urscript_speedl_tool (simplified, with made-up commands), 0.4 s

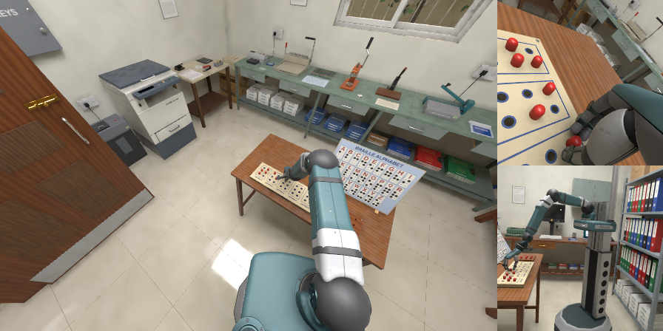R 249 920 637, 0 100 0, 11 0 99, 19, tips 14 30 125, 20 64 125, 4 64 125. Base. Camera 962, 0 78 63, 100 0 0

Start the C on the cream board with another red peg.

speedl(in_tool([-0.025, -0.018, -0.103, 0.00, 0.00, 0.04]), a=5)
rq_move(198)
set_thumb([0.002, -0.005, 0.000])
set_index([0.003, 0.004, 0.000])
set_middle([0.000, 0.001, 0.003])
set_base([0.000, 0.000, 0.000])
